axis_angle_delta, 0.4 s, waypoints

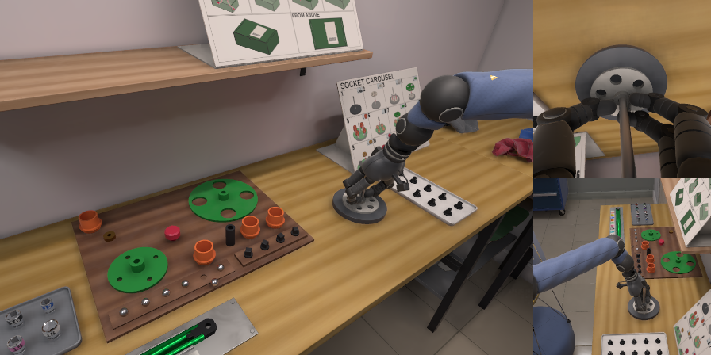R 766 -287 33, 34 3 -94, 11 99 7, 9, tips 0 -20 160, 15 19 160, -15 3 158. Base. Camera 262 327 574, 71 -43 -55, -48 -87 6

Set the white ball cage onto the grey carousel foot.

position: 0.0 0.0 0.0; rotation: 0.10 0.09 0.99 0.5; gripper: 0.9; thumb: 0.0 -0.1 0.0; index: 0.0 0.1 0.0; middle: 0.0 0.0 0.0
base: 0.0 0.0 0.0
